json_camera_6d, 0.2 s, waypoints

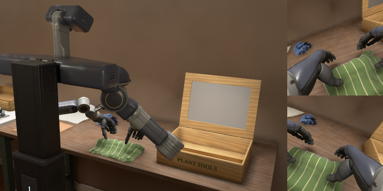R -71 238 1630, -35 85 39, 45 -22 87, 75, tips 15 2 125, 21 91 125, 4 92 125, -13 92 122, -27 90 109. L -189 219 1689, 31 95 7, -46 22 -86, 74, tips 15 -2 125, 21 -91 126, 4 -92 126, -13 -92 121, -28 -94 108. Base. Camera 1538, 2 -97 -25
{"right": {"position": [-0.071, 0.238, 1.630], "rotation": [-0.821, -0.481, 0.306, 0.450, -0.217, 0.866], "gripper": 0.075, "thumb": [0.015, 0.002, 0.125], "index": [0.021, 0.091, 0.125], "middle": [0.004, 0.092, 0.125], "ring": [-0.013, 0.092, 0.122], "little": [-0.027, 0.090, 0.109]}, "left": {"position": [-0.189, 0.219, 1.689], "rotation": [0.831, -0.235, -0.504, -0.461, 0.215, -0.861], "gripper": 0.074, "thumb": [0.015, -0.002, 0.125], "index": [0.021, -0.091, 0.126], "middle": [0.004, -0.092, 0.126], "ring": [-0.013, -0.092, 0.121], "little": [-0.028, -0.094, 0.108]}, "base": [0.000, 0.000, 0.000]}

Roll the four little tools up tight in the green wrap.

{"right": {"position": [-0.079, 0.278, 1.645], "rotation": [-0.817, -0.485, 0.313, 0.457, -0.213, 0.863], "gripper": 0.075, "thumb": [0.015, 0.001, 0.124], "index": [0.022, 0.091, 0.125], "middle": [0.004, 0.092, 0.125], "ring": [-0.013, 0.092, 0.122], "little": [-0.028, 0.094, 0.107]}, "left": {"position": [-0.183, 0.262, 1.696], "rotation": [0.834, -0.236, -0.499, -0.457, 0.214, -0.863], "gripper": 0.074, "thumb": [0.015, -0.002, 0.125], "index": [0.021, -0.092, 0.126], "middle": [0.004, -0.092, 0.125], "ring": [-0.013, -0.092, 0.121], "little": [-0.028, -0.095, 0.107]}, "base": [0.001, 0.001, 0.001]}
